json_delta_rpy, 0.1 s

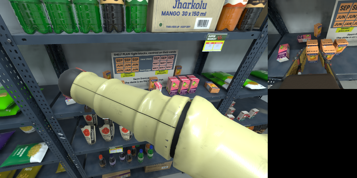R 569 287 90, 81 0 -59, 0 -100 0, 45. Base. Head -10 32. Camera 61 178 397, 83 -15 -53, -17 -98 0

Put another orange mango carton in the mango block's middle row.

{"arm": {"grip": 0.46}}
